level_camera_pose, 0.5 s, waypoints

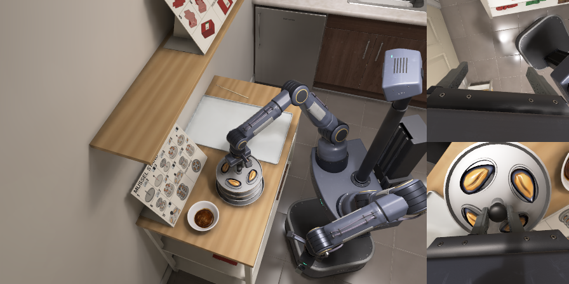R -10 1326 802, 0 100 0, -84 0 -55, 32. L 228 1322 380, -7 100 5, 57 0 82, 110. Base. Camera 1503, -8 81 58, 100 10 0
R497832450500600500416500445032 L557831345493600505557500582110 B500500500

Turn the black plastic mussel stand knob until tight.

R497831451500600500414500551000
